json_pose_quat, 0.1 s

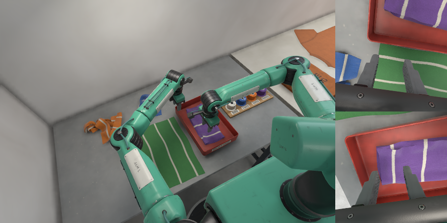R 477 -83 139, 1 0 -100, 100 1 1, 40. L 672 -10 139, 1 0 -100, -100 0 -1, 40. Base. Camera 87 242 957, 56 -18 -80, -42 -90 -9
{"right": {"position": [0.477, -0.083, 0.139], "rotation": [0.003, 0.703, 0.711, 0.001], "gripper": 0.040}, "left": {"position": [0.672, -0.010, 0.139], "rotation": [0.002, -0.706, 0.708, -0.003], "gripper": 0.040}, "base": [0.000, 0.000, 0.000]}

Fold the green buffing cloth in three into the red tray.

{"right": {"position": [0.492, -0.054, 0.140]}, "left": {"position": [0.675, 0.039, 0.136], "rotation": [0.001, -0.706, 0.708, -0.002]}}
